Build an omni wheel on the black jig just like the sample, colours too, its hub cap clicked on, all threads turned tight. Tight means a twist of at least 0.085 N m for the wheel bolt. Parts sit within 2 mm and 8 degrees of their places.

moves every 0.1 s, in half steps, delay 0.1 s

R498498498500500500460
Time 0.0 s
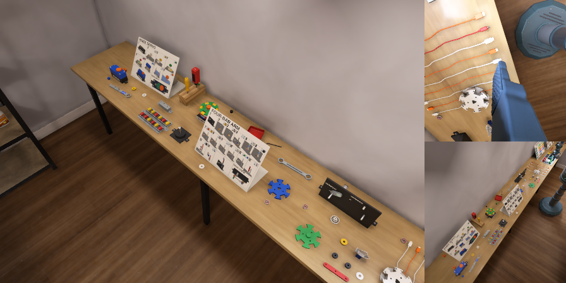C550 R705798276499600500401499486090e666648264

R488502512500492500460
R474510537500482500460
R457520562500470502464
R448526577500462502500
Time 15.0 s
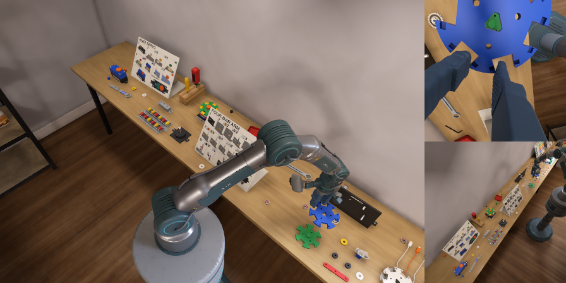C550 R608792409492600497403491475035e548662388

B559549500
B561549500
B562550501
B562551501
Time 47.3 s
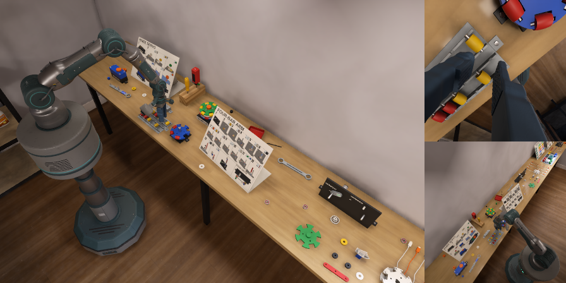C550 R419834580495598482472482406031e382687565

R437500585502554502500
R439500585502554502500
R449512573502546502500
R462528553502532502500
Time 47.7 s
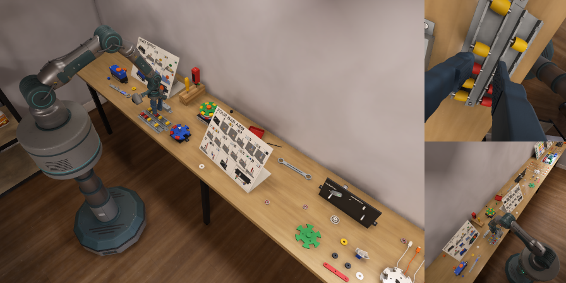C550 R406834598490598485439482423031e376688575

R478536528502518502500
R489534510
R496522501502502500500
hold
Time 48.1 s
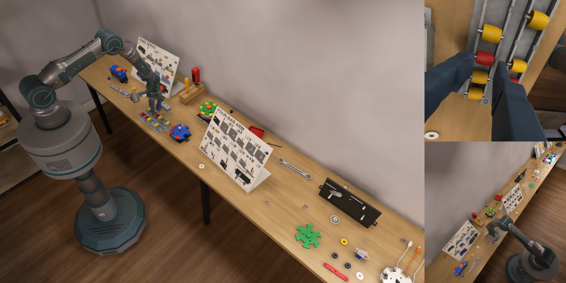C550 R403841603488598487431482430031e374694580

hold
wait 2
R500498498
R499498496
R499498496
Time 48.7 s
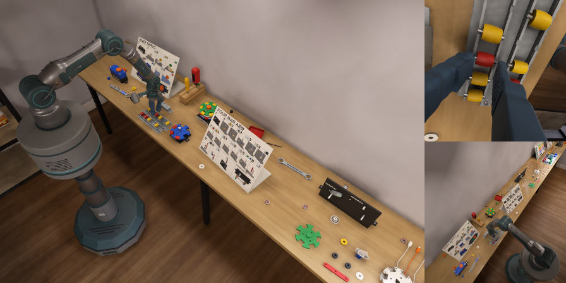C550 R403842603488598487431482430031e374696580

hold
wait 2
R498508498
R498518500502502502500
R498522500
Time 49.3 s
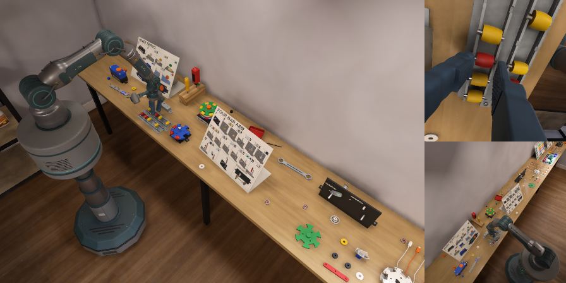C550 R403842603488598487431482430031e374696580

R498516498
R497508496
hold
hold
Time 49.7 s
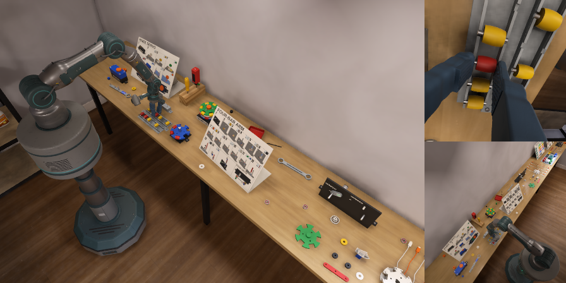C550 R403846604487598488430482431030e375700580

R498498498500500500470
hold
hold
hold
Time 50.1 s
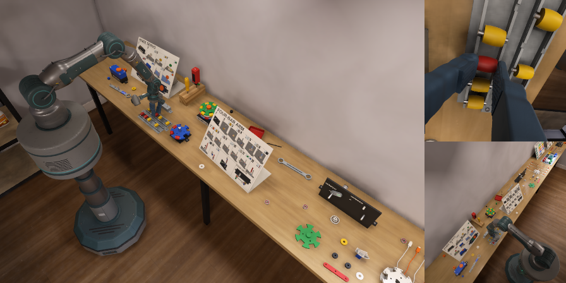C550 R402846604487598488430483431024e375700580

hold
hold
R499476496
R503454493500504500500
R529444479500520500500
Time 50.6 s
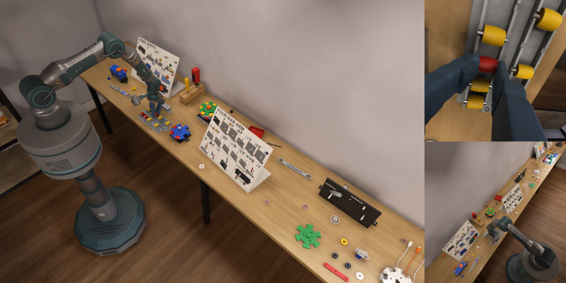C550 R402845603487598488430482431023e375699580

R559454462500538500500
R581466450500552500500
R587474447500556500500
R587478447500556500500
